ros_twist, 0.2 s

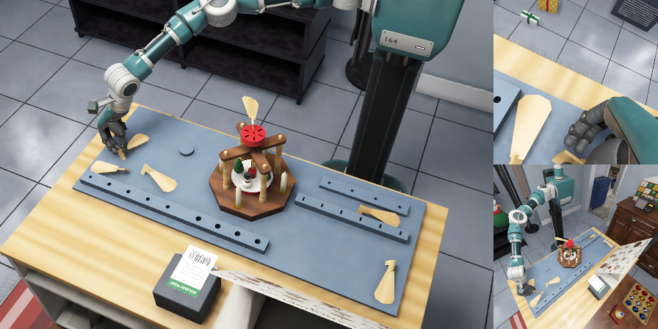R 543 -637 839, 24 41 -88, -7 -90 -43, 16, tips 15 31 125, 24 62 125, 6 62 125, -10 40 66, -22 39 60. Base. Camera 1282 65 1948, -58 -25 -78, -40 92 1

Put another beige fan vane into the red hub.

twist: {linear: {x: 0.000, y: 0.000, z: 0.000}, angular: {x: 0.00, y: 0.00, z: 0.00}}
gripper: {position: 0.006}
thumb: {thumb_x: 0.000, thumb_y: 0.030, thumb_z: 0.000}
index: {index_x: 0.000, index_y: -0.025, index_z: 0.000}
middle: {middle_x: 0.000, middle_y: -0.020, middle_z: 0.000}
ring: {ring_x: 0.000, ring_y: 0.000, ring_z: 0.000}
little: {little_x: 0.000, little_y: 0.000, little_z: 0.000}
cmd_vel: {linear: {x: 0.000, y: 0.000}, angular: {z: 0.00}}
